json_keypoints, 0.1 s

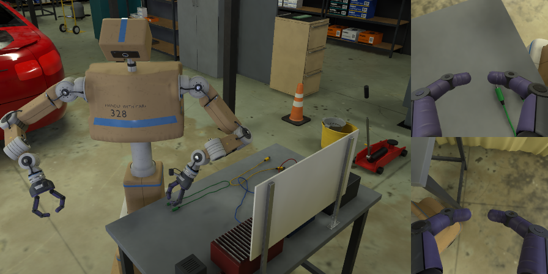R 383 -310 101, 47 39 -79, 64 -77 0, 22, tips 0 -19 130, 0 19 131. L 310 145 91, 20 -59 -78, -95 -32 0, 22, tips 0 19 130, 0 -19 131. Base. Camera 1521 256 1054, -88 3 -48, 4 100 -1
{"right": {"points": [326.4, -357.1, 196.0, 369.4, -293.9, 101.1, 396.1, -325.8, 101.1], "thumb": [0.0, -19.3, 130.0], "index": [0.0, 18.9, 130.7]}, "left": {"points": [286.4, 215.2, 185.6, 290.8, 138.1, 91.4, 330.2, 151.6, 91.5], "thumb": [0.0, 19.1, 129.8], "index": [0.0, -19.2, 130.6]}, "base": [0.0, 0.0, 0.000]}

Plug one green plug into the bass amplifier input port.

{"right": {"points": [325.5, -357.8, 196.1, 368.5, -294.6, 101.3, 395.2, -326.5, 101.3], "thumb": [0.0, -19.4, 129.8], "index": [0.0, 18.9, 130.1]}, "left": {"points": [285.4, 214.4, 185.7, 290.0, 137.4, 91.5, 329.4, 150.9, 91.6], "index": [0.0, -20.0, 130.0]}, "base": [-5.0, -12.9, 0.087]}
